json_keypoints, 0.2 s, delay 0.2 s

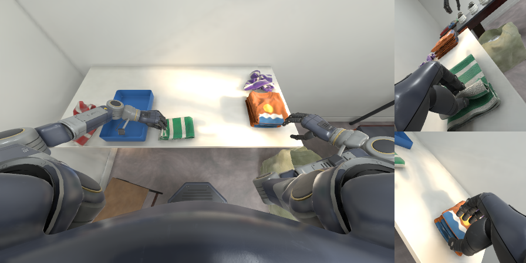R 364 -392 178, 32 19 -93, 81 46 37, 44, tips 15 17 124, 21 76 126, 4 77 126, -13 77 122, -27 79 109. L 451 186 42, 1 -37 -93, -4 93 -37, 5, tips 15 -34 125, 22 -54 127, 3 -53 127, -13 -48 122, -28 -49 110. Base. Head 0 62. Camera 97 0 665, 47 0 -88, 0 -100 0
{"right": {"points": [324.9, -414.0, 289.3, 337.7, -406.4, 165.9, 389.5, -376.7, 189.9], "thumb": [14.9, 17.1, 124.5], "index": [21.3, 76.4, 125.7], "middle": [3.7, 76.5, 125.5], "ring": [-12.5, 76.8, 121.6], "little": [-27.0, 78.9, 109.2]}, "left": {"points": [449.4, 230.7, 153.5, 450.3, 197.8, 37.4, 451.2, 175.0, 46.5], "thumb": [14.6, -34.2, 125.3], "index": [21.5, -54.5, 126.7], "middle": [3.1, -53.2, 126.9], "ring": [-13.1, -48.3, 121.9], "little": [-28.0, -49.3, 109.6]}, "base": [0.0, 0.0, 0.000], "head": [-0.001, 1.081]}

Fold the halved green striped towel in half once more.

{"right": {"points": [324.8, -414.4, 289.2, 337.5, -406.7, 165.8, 389.5, -376.9, 189.9], "thumb": [15.0, 16.9, 124.3], "index": [21.0, 75.8, 126.1], "middle": [3.8, 76.1, 124.8], "ring": [-12.4, 76.4, 121.5], "little": [-27.4, 78.3, 109.4]}, "left": {"points": [449.3, 233.4, 151.0, 451.0, 198.0, 35.9, 451.6, 179.5, 43.3], "thumb": [16.8, -54.4, 118.2], "index": [20.1, -41.4, 121.7], "middle": [4.6, -46.0, 122.7], "ring": [-12.8, -46.9, 121.3], "little": [-27.9, -49.2, 109.6]}, "base": [-0.1, 0.0, 0.000]}
